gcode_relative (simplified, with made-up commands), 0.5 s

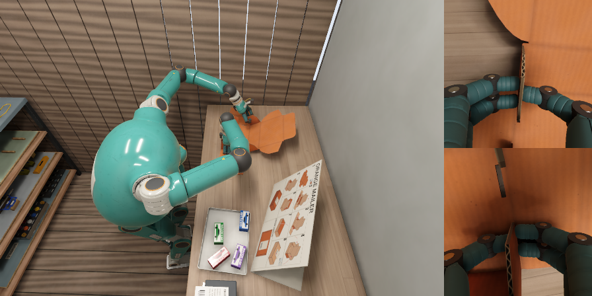R 409 158 1, 6 -1 -100, -45 -89 -2, 0, tips 0 -11 128, 12 4 129, -12 6 129. L 577 332 44, 51 -18 -84, -33 -95 1, 0, tips 0 10 128, 12 -5 130, -12 -6 129. Base. Camera 203 -694 1030, 12 65 -75, 98 -20 -1

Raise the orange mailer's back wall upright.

T2 G91 G1 X-16.2 Y9.7 Z-4.6 A-1.9 B-4.7 C0.2 S0.3
